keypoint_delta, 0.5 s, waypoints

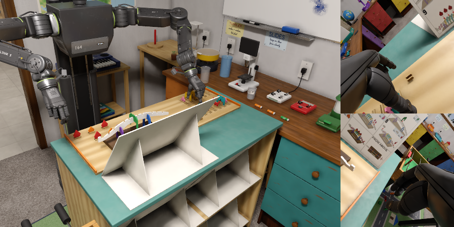R -368 543 849, 0 100 0, 64 0 -76, 19, tips 13 24 105, 20 55 105, 5 55 105, -9 34 55, -19 34 49. L 141 623 1180, -1 100 0, -64 0 77, 55, tips 12 7 104, 12 -85 105, 5 -37 62, -8 -34 55, -18 -33 50. Base. Camera 721, 2 51 86, 100 -4 0

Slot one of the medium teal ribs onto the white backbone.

R500500500498500504503500497t500500500i500500500r500500500l500500500 L546523535503500497498500504t500500500i500500500r500500500l500500500 B500500500
